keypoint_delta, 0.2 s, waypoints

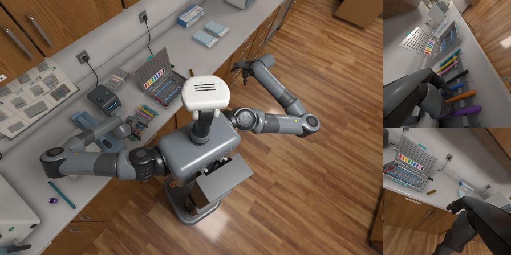R 323 873 778, 0 100 0, -52 0 85, 96, tips 17 -13 122, 29 106 123, 6 107 125, -18 107 121. L -322 1091 530, -22 97 10, -22 5 -97, 3, tips 16 -32 123, 25 -60 125, 6 -44 74, -13 -41 66. Base. Camera 1121, 4 90 44, 100 -4 0

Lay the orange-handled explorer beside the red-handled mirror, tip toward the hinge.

R500500500 L499505500499500495501500504t500500500i500500500m500500500r500500500 B500500500
